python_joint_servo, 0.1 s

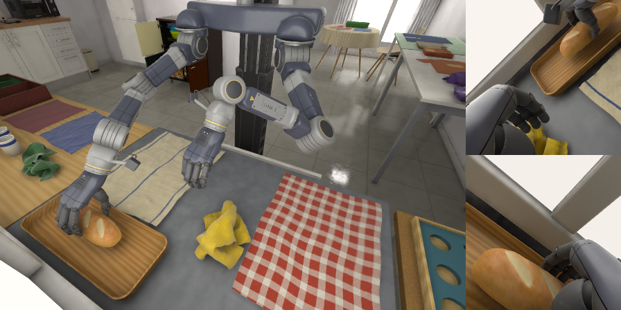R joints 7 71 -69 40 33 -49 41, 763 -88 867, 18 -1 -98, 98 -1 18, 58, tips 15 11 125, 21 83 126, 4 84 126, -13 84 122, -28 81 109. L joints 32 62 -62 99 38 -90 37, 550 119 951, 0 0 -100, -99 14 0, 44, tips 15 -17 124, 21 -76 125, 4 -76 125, -12 -77 122, -27 -79 109. Torso joints 536. Base. Camera 880 383 1364, -69 -34 -64, -45 89 1
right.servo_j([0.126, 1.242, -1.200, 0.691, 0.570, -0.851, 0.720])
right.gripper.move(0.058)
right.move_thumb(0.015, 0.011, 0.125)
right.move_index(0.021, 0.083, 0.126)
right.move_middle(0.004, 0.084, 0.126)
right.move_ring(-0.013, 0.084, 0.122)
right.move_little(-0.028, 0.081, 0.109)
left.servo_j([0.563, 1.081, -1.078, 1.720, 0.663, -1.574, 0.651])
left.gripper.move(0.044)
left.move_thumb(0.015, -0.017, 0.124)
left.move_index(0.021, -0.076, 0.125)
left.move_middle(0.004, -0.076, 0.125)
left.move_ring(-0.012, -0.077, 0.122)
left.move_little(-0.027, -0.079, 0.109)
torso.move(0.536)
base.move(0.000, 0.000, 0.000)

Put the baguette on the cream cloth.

right.servo_j([0.254, 1.214, -1.217, 0.974, 0.534, -1.014, 0.785])
right.gripper.move(0.043)
right.move_thumb(0.015, 0.020, 0.124)
right.move_index(0.021, 0.078, 0.125)
right.move_middle(0.004, 0.082, 0.125)
right.move_ring(-0.012, 0.083, 0.122)
right.move_little(-0.028, 0.080, 0.109)
left.servo_j([0.563, 1.080, -1.079, 1.721, 0.662, -1.573, 0.651])
left.move_thumb(0.015, -0.018, 0.124)
left.move_ring(-0.012, -0.078, 0.122)
left.move_little(-0.027, -0.079, 0.110)
